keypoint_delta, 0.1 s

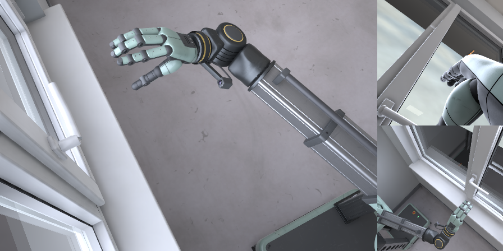R -105 657 346, -88 11 -46, -10 -99 -5, 96, tips 15 -12 123, 21 105 124, 4 106 126, -13 107 121. Camera 2090, 0 94 35, 100 0 0

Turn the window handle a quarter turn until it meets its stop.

R504499500499501501499501501t500500500i500500500m500500500r500500500
